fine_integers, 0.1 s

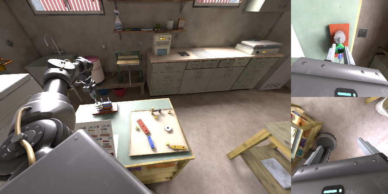R 449 -468 1202, 0 0 -100, 0 -100 0, 110. L 396 777 984, 0 0 -100, 86 51 0, 25. Base. Head 35 41. Camera 119 48 1544, 61 43 -66, 57 -82 0
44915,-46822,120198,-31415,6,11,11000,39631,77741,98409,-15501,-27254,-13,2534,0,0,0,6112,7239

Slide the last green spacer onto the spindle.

44958,-46827,120235,-31415,7,8,11000,39632,77699,96207,-15502,-27270,-24,0,-4,0,-2,6105,7240
